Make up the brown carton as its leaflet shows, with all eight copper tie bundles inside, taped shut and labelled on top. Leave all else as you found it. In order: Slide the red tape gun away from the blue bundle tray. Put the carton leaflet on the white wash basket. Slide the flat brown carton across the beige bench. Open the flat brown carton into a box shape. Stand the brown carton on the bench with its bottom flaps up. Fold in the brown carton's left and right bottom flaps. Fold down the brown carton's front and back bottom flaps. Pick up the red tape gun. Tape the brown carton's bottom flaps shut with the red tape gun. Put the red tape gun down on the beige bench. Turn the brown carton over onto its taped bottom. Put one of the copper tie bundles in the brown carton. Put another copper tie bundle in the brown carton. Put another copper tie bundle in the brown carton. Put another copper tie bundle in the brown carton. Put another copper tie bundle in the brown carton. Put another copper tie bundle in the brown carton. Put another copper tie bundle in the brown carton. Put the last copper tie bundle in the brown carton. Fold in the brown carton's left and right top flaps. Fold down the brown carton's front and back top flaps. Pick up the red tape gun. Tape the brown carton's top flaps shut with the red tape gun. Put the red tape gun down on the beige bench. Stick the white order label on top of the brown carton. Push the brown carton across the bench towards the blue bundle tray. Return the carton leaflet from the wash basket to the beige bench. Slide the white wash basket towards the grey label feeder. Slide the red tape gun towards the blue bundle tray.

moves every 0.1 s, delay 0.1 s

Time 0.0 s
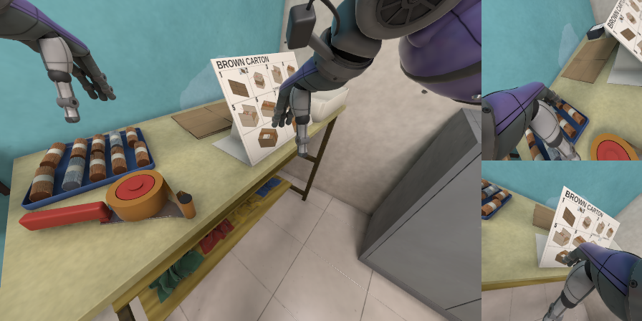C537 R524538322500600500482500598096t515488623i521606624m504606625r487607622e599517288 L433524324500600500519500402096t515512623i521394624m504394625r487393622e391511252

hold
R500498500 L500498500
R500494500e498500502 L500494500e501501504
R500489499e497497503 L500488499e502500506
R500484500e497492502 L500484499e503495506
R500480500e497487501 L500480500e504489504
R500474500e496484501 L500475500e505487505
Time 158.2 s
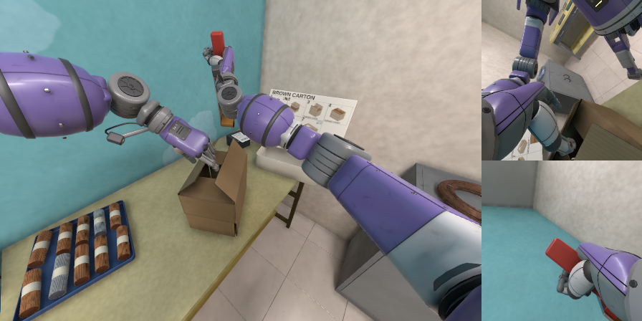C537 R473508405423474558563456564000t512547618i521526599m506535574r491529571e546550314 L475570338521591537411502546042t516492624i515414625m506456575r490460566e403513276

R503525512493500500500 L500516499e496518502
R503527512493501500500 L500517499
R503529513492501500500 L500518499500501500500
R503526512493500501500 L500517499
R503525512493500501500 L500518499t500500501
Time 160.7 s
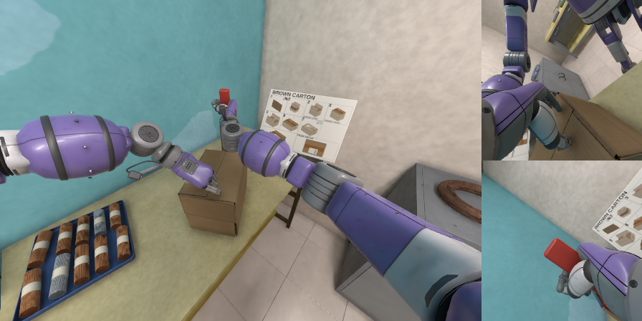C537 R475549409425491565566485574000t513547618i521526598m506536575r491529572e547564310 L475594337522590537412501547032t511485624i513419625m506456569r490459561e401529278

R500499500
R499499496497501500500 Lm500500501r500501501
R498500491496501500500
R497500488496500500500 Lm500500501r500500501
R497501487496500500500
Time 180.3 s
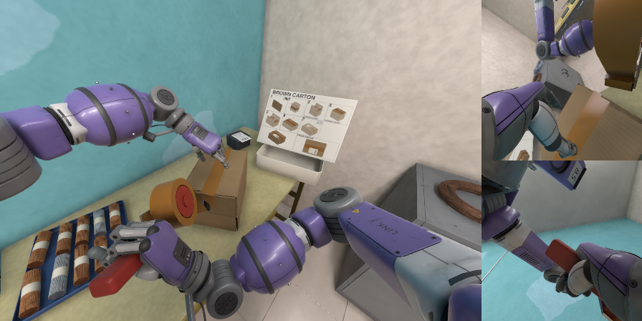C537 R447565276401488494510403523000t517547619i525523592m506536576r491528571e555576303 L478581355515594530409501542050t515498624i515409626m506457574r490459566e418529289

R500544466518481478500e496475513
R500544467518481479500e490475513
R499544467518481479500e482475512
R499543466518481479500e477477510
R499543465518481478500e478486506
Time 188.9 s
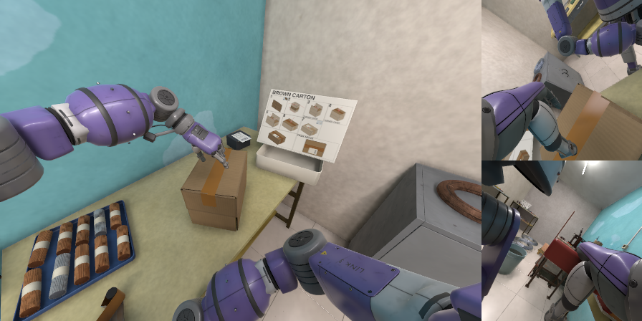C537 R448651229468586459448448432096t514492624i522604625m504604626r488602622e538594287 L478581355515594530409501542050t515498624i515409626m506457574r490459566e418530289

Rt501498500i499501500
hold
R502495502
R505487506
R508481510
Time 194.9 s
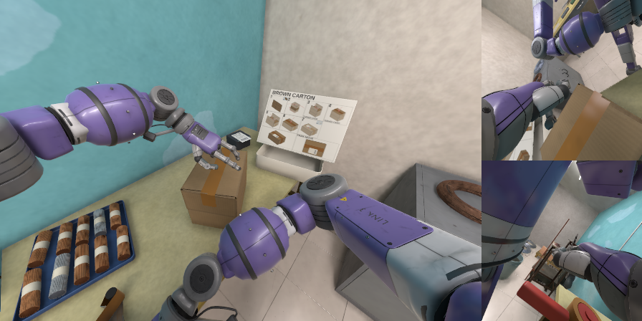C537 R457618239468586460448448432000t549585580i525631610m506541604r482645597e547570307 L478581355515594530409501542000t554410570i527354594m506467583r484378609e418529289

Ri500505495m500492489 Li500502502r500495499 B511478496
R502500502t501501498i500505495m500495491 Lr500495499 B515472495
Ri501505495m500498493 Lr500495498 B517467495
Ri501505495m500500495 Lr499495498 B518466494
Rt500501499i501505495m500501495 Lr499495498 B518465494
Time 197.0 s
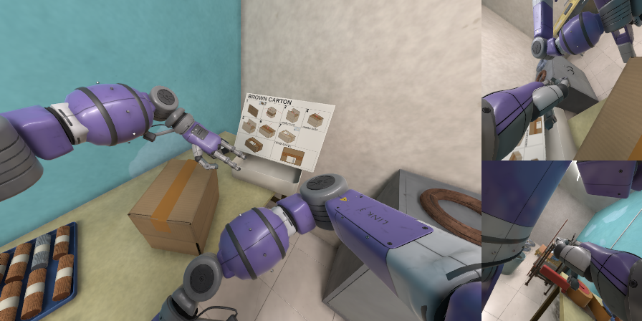C537 R457618239468585459448448432000t554591567i527643597m506533582r482645598e547570307 L478581355515594530409501542000t554410568i527357597m506467583r483355598e418529289

R500506499499500500500e496503506 L501511500499500500500e496531504
R500515498498500500500e490508514 L500524500498500500500e492559508
R500524498498500499500e485512520 L499532500498500500500t501500501e491574509
R500528500e482512522 L499529501t502500501e494573508
R500525501e481508520 L500520501e498562507
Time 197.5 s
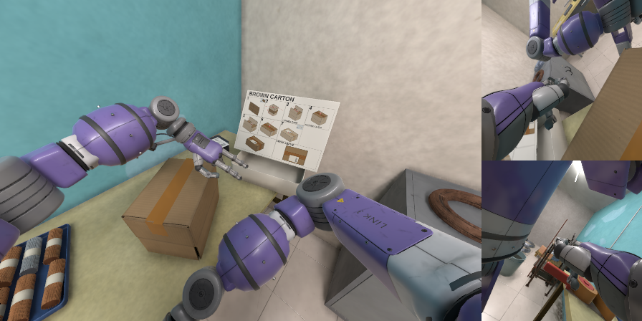C537 R458619232468585457447447434000t554591567i527643597m506533582r482645598e545568305 L479586348515595527410503543000t554409568i527357597m506467583r483355598e417543286

R500523501501500501500e481507519 L500518500501500500500e502555506
R500518502502500501500e481503518 L500512500502500500500e503548507
R500511503e483497515 L500503501e506537506
R500503502502500500500e490494508 L500496500e506520504
R499499501501500500500e496495502 L501495500501500500500
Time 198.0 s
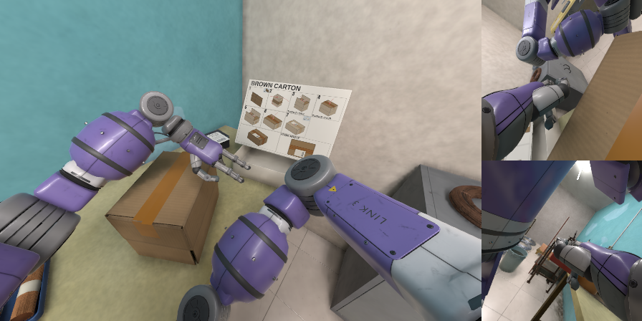C537 R459616226467585459448448433000t554591567i527643597m506533582r482645598e537558307 L481579341516594529409502542000t555409568i527357597m506467583r483355598e419558282

hold
R500501499 L500503500
hold
R508500513496503501500 L495492495494494498500
R521500533489508502500 L487478488485485494500
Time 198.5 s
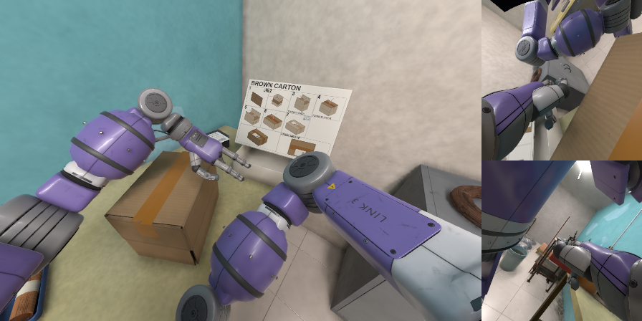C537 R459616226467585459448448433000t554591567i527643597m506533582r482645598e536557307 L481579341515594529409502542000t555409568i527357597m506467583r483355598e420559282

R533500548484512503500 L481467483478479491500
R537501551482514503500 L479465482475478490500
R536501550482514503500 L478467482475479490500
R535501551482514503500 L476468481475479489500
R534499552481514502500 L476470481474480489500
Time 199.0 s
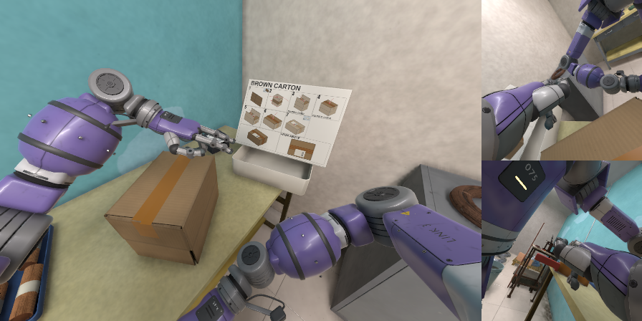C537 R475615249453570446439430462000t554591567i527643597m506533582r482645598e574570298 L471562332526597499403526502000t555409568i527357597m506467583r483355598e412557278

R533498553479515502500 L476472482473480489500
R532496552476517501500 L474475482473481489500
R530495550474518501500 L473478483473482489500
R527493548472518500500 L471481483472482488500e476502474
R523491544471518499500 L471485483472483487500e475503471
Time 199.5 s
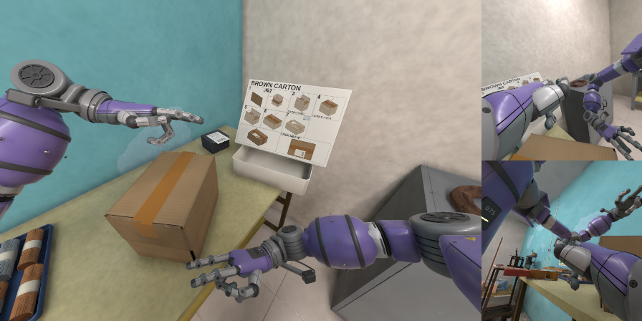C537 R491612275435545439437423510000t554591567i527643597m506533582r482645598e593572285 L459548321549581469417534456000t555410568i527357597m506467583r483355598e401558269

R518488540470518499500 L468489483472483486500
R513487534470517498500 L466495484472484486500
R509484529470516498500 L464502485472485486500
R505483524469515497500 L464509487474487486500
R501481520469514497500 L464519490476489487500
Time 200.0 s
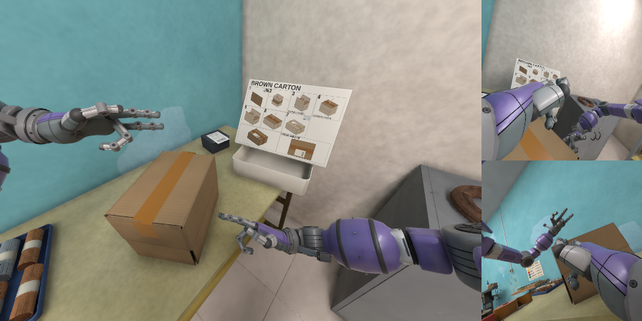C537 R498604293418517445446445564000t554591567i527643597m506533582r482645598e601570278 L443544312577546455442520421000t555409568i527357597m506467583r483355598e389561252

R498480518469514497500 L464529493479490488500
R496478516469513497500 L466539497482492490500
R493476514469512497500 L467546501485494491500
R490473511469511497500 L468550503487495492500e504511494
R487471509469511498500 L469553504488495493500
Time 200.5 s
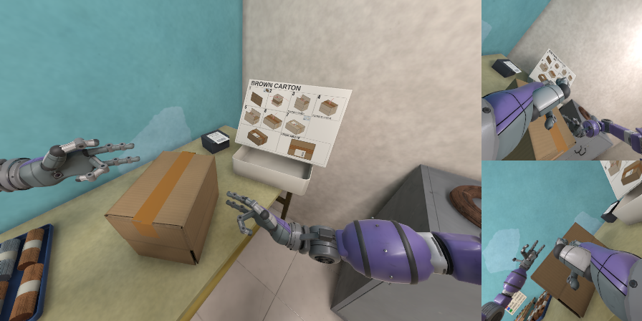C537 R495592303408495462462494592000t554591567i527643597m506533582r482645598e608566273 L425560311590515458457501410000t555409568i527357597m506467583r483355598e386567238

R487475506474508498500e504506488 L475544503491496494500
R490483502482504499500e501510490 L484531502494498496500
R492485499488502500500e499497504 L489520501496499498500
R493487501489503500500e499480518 L491517501497499499500
R493486504487504499500e498472525 L488521502496498498500
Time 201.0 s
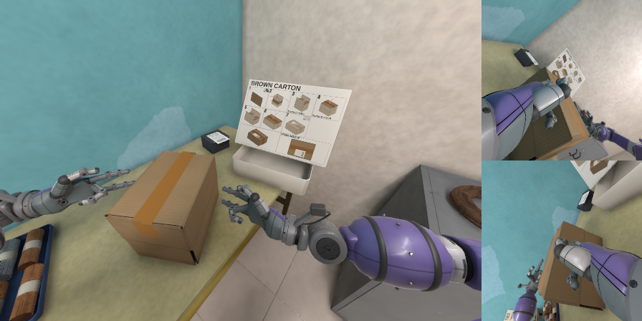C537 R490580305404486475471528592000t554591567i527643597m506533582r482645598e610567269 L415578312592502462462492408000t555410568i527357597m506467583r483355598e389571240

R493487504487504498500 L487521502496498497500
R495493502491502498500 L492515501497499498500
R498497501
hold
hold
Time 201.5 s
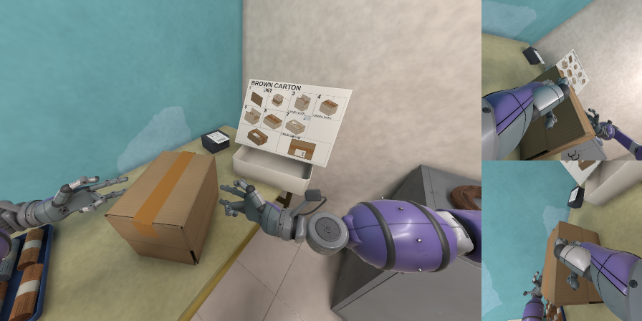C537 R487576306403485480476542588000t554591567i527643597m506533582r482645598e609557277 L411584312593497464464490407000t555409568i527357597m506467583r483355598e391573243

R480504501499505499500 L512509499503502500500
R463509501498509498500 L523516498505503499500
R462510500498507497500 L524515498504503499500
R475506501498504498500 L517506498
R485501502 L514501497501500500500
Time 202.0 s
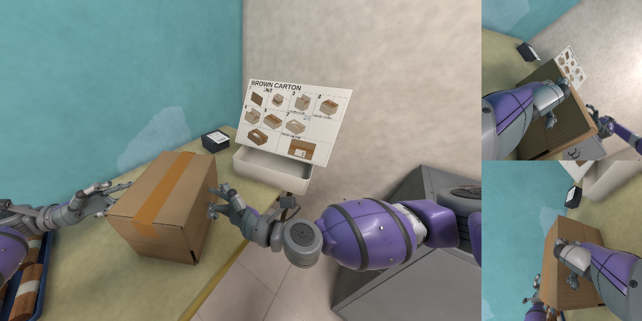C537 R476579306401487489484544588000t554591567i527643597m506533582r482645598e599559287 L419588311592499461461494408000t555409568i527357597m506467583r483355598e393577242

R490499501r500501498 L512499497
R494495502498500500500r500502497 L507495499498500500500r499500499
R497488503495499501500i500499501r499501497 L505488500495501500500i500501502r499499498
R499475506489498502500i500498503r498498502 L505475500489500501500i501502504e488485492
R501465509483497503500i500496506r499494506e502454512 L505463500483500502500i502504505r500504504
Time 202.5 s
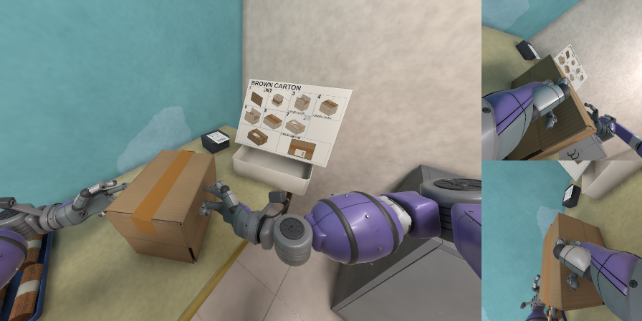C537 R472576308401487492486549586000t554591567i526645594m506533582r482648593e594558292 L422585311593497462462490408000t555409568i526355595m506467583r482352593e392577238

R501463509481497504500i501494507r500492510e499435515 L505461501481500502500i502507508r501507508
R501469510482497503500i501491510r500494508e496432511 L506467502482500502500i503500501r501510511
R500469511482496504500i503494507r501496506e494433505 L506467503482500502500i503496495r501507508
R501471515479496504500i503494505r502495506e495441498 L508468504478501501500r501505507
R502472518475496504500i503499500r502496505e498452493 L509467507473500501500i501496494r500505506
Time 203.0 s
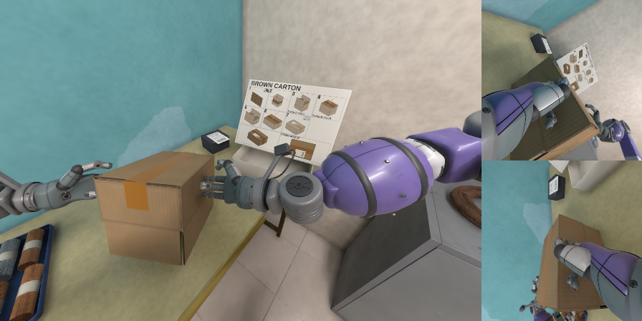C537 R474561314402481496483574566000t554591567i527642599m506533582r482644598e594529297 L424568313595491469468460414000t555410568i528355596m506467583r482355597e384567234

R502477521472496504500i502504494r501497503e501471493 L509470510471500501500i499496494
R502485523470496504500i500504494r500501499 L509476512470500501500i497496494r500503504
R501493524470497504500i498504495r498504494 L509484514470500500500i498498497r501495494
R501500525470497504500i498500501r497504494 L509491516469499500500i500501501
R501508525470497504500i499498503r496504494 L508498518470498500500i501502503r502496494
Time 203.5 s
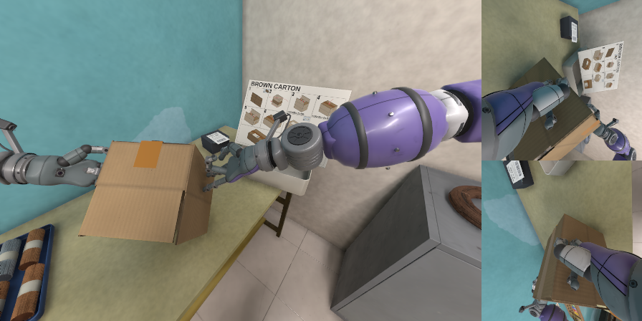C537 R476554326403477503478595522000t554591567i528646592m506533582r482648594e593513294 L427557320596482479473422444000t555409568i526352592m506467583r482352593e383558240

R503516525471497503500i499495507r497504494 L506505518471498500500i501500500r502496494
R503525524471497503500i499492509r498504494e494542512 L506515519471498500500i501497496r501496494
R502533522472498502500i499492509r502499502e491546512 L505523519472498500500i501496495r499497495
R501537519475498502500i499490510r503496506e488545511 L504527517474498500500i501497495r499502504
R501534516479498501500i499493508e488539508 L503526514478498499500i501501501r498506509
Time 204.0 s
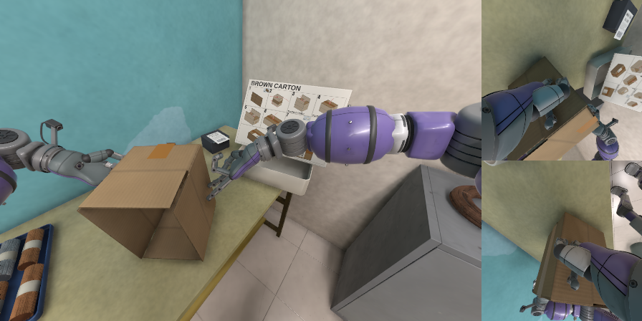C537 R477565338403478510476593472000t554591567i527642599m506533582r480651590e590529299 L429563329597477494477404487000t555409568i528349587m506467583r483346585e388556253

R505525510486499501500i499496504r501496505e494531503 L498520510485499499500i500507510r497510514
R508514504492499501500i498501500r501497504e501522498 L493513506492500499500i499510513r498511513
R510506498501500502500i500509490e510516492 L490507499502500499500i498510513r501510512
R512501492510500502500i501510488e516513488 L488504492510499498500i499503504r503505505
R510498481522500501500i501504494e523512482 L490505482522500498500i500499498r503499498
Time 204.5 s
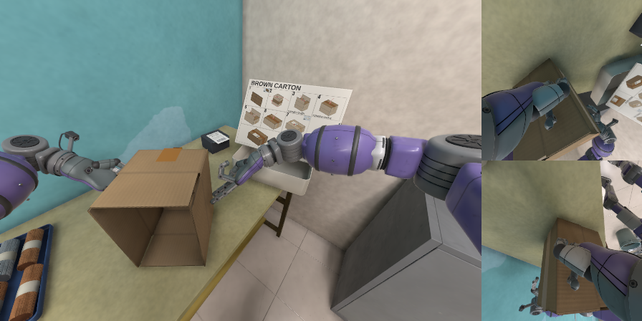C537 R481573341403479511476588459000t554591567i526642599m506533582r483645597e589542300 L426570332597477499477403501000t555409568i527359601m506467583r480360603e393556260

R507496472533500500500i501504495e527509479 L493506474533500499500i500496495r501495494
R504495469539500501500 L496508469539500499500r500495495
R503496468541500501500i501502497 L497510469541500499500i500495495r500495494
R502500470540500501500i500499500 L497512473540500499500i501496495r500495494
R501505472539500501500i500498502 L498517476539500499500i500498498r500495494e495511465
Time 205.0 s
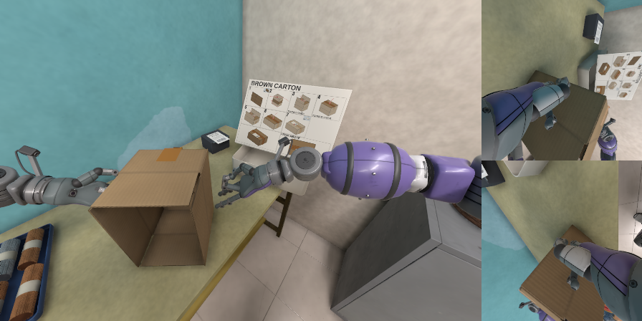C537 R484572329403475499475596510000t554591567i527646593m506533582r483645597e601545291 L424573320597479486475416451000t555410568i527356597m506467583r483358601e384562240

R499509474537499501500i500498503e499474504 L500519480537500499500i500501501
R499510475536499501500e492472510 L500521483536500500500
R500514475537499500500e491487509 L501525483537501500500e513531485
R500518474538500500500e496514503 L501527483539501499500e522541489
R499517477534499500500i500500499e499525499 L501525485535500499500e523538493
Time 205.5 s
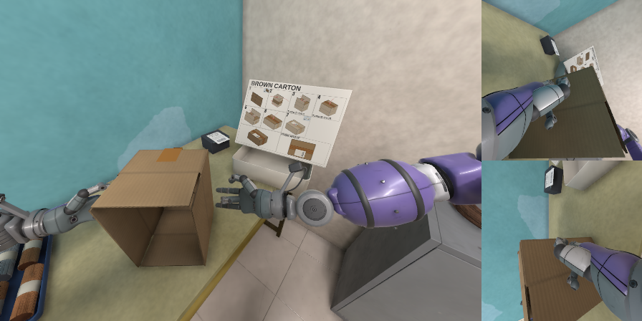C537 R484577313404482480473564572000t554591567i527644597m506533582r483645597e601536291 L423585308597493475474471408000t555409568i527356597m506467583r483353595e385571226

R500509487520500500500 L501514491520500500500e514521497
Ri500500499 Le505507500
R500500500
hold
R498500500 L502500501
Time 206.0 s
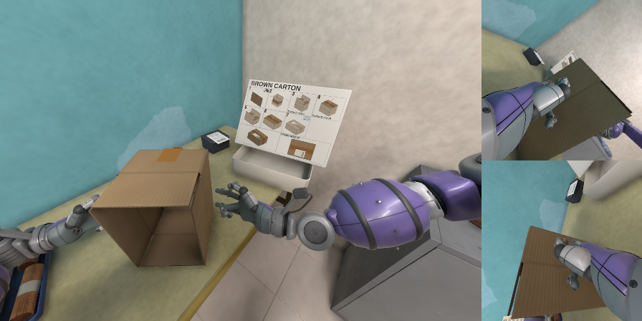C537 R484581308404487477473544586000t554591567i527644596m506533582r483645597e600543291 L423591305597499474474495404000t555409568i527356597m506467583r483353595e391581224

R493500500 L507500500
R488500500 L511500500
R486500501 L513500500
R488500501 L511499500
R493498501498500500500 L508497500499500499500
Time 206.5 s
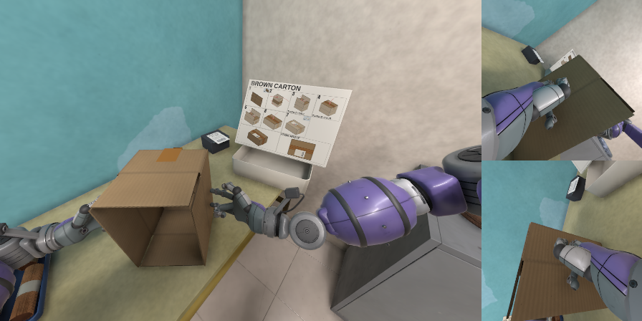C537 R479581308404487476473545585000t554591567i527644596m506533582r483646597e597543294 L428591305597499474474495404000t555409568i527356596m506467583r482352595e392582223

R497493502495499500500i499499502r499500500 L505492500495500499500i500502502r499499498
R499485505489498500500i499496505r498501498 L505483500489500500500i500503503r499498497
R499477509482497501500r497501497 L505475500483500500500i501504504r499497495
R500473512477497501500i500495506r498501498 L506470502478500499500i502505505r500496494
R501475515474497500500i501495506r500498502 L506470504474499499500i502505506r500497495e482470500
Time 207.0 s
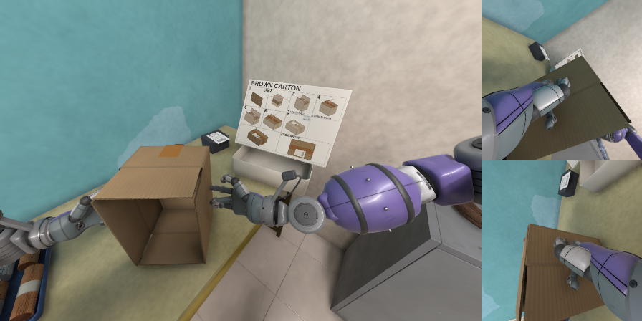C537 R479576311404485479474557578000t554591567i526645595m506533582r481647594e597538294 L429585306597496477477481405000t555410568i526356595m506467583r481350590e388578220

R500480518473497500500r502497504 L507475507472499499500i502506507r500500499e484471504
R499487520472496500500i502493507r502497504 L506481508471499498500r501504505e489476508
R499494521471496499500i501493508r502498503 L506487510471499498500i500505506r501504505
R499499521471496499500i501492509r502497505 L506492512471499498500i498505506r500501501
R497506522471496499500i499492508r502496505e492525506 L507498514471500497500i497503503r500497496
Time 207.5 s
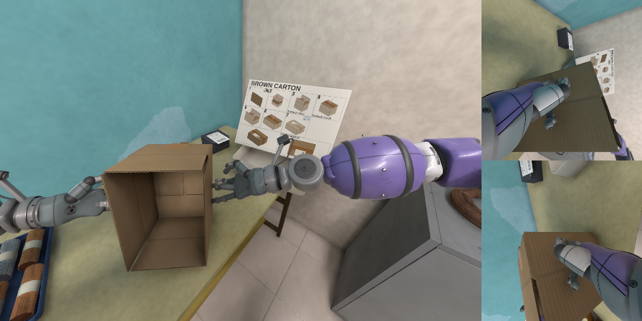C537 R480568323403478486474589538000t554591567i529642598m506533582r483645597e599534293 L431573311598485489481435426000t555409568i529358599m506467583r482352594e381564222

R496513521470496500500i496496504r500496504e488532508 L507503515471500496500i495501501r499496494
R496521521469496500500i491503496r498498502e484534509 L507511516470500496500i491499498r499496494
R495526522469496500500i490510489r497502497e479535511 L508519517469500495500i489497496r500500499
R495533523470496499500i490511487r496506493e474538511 L507525519468501494500i489496495r500502503
R496538522471497499500i495510487r497507490e472538509 L506529519470500494500i490497495r500503504
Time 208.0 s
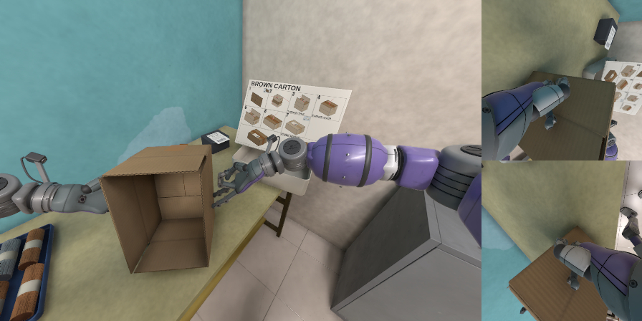C537 R480576334403477493478597489000t554591567i522643597m506533582r480643599e593544297 L432576320598479503482409464000t555409568i525357596m506467583r482350591e382562231

R497537519475498499500i502505493r501505493e471537506 L504529517474500495500i495498497r499501501
R499536515479499499500i508499502r506501498e474534504 L501529513478499496500i503500501r498501500
R503527511485500499500i507495507r509496506e482526500 L497521509485499497500i508502504r497503503
R508518507491500500500i506493510r510495507e490519497 L493514505491500498500r498506507
R512508505496500500500i505491510r506496506e499511495 L488506501495500499500i504502502r500508509
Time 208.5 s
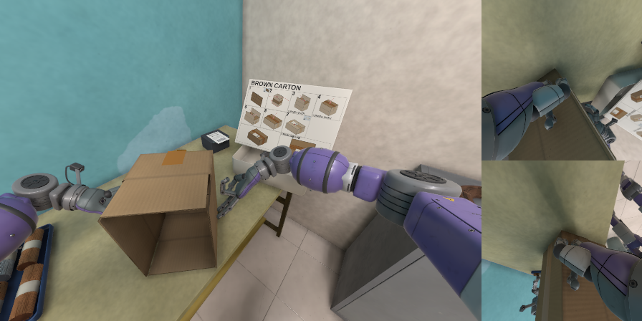C537 R480592343402479498482587454000t554591567i526646594m506533582r485647594e581560300 L432588326596476513476403499000t555409568i524355595m506467583r481354595e388567244

R513504502i501496504r499496505 L487503499r501503504
R509501501i499501499r494499502 L491500499r502498499
Rr494500500 Lr501496496
Rr496501498 Lr501498497
Ri499501499r498503497 Lr500497496
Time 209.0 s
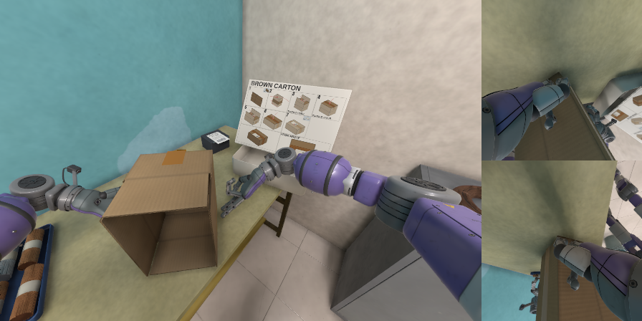C537 R484593344402479499482586452000t554591567i528643598m506533582r483644600e581563298 L428589327596476514476403502000t555410568i527357597m506467583r482356600e389567246

R501497495506500502500i499500499 L500499497504500500500
R506492483519500506500 L499495488512501499500
R511486472532501509500r500499501 L498491480520501499500r500497496
R513484466537501511500 L498488477523501499500
R513483465539500512500 L498489477524501499500
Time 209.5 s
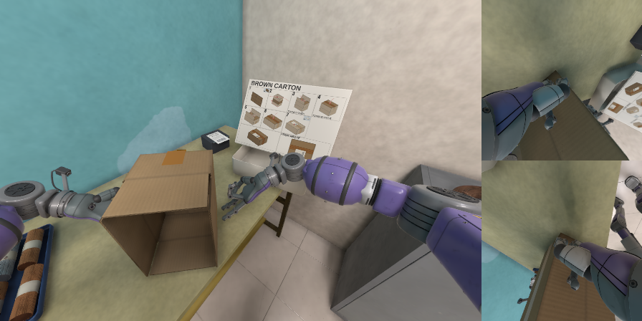C537 R487589336404472492474595480000t554591567i527643597m506533582r482646596e589564293 L427587321596473508475405484000t555409568i527357597m506467583r482354597e386567240

R512485467538499511500 L498491478525501499500
R510487470538499511500 L499493478527501500500
R508491471539499510500e518510472 L501495478530501501500
R506495472539498510500e512513474 L503498478533501502500
R504499475538497508500 L504501478536501504500
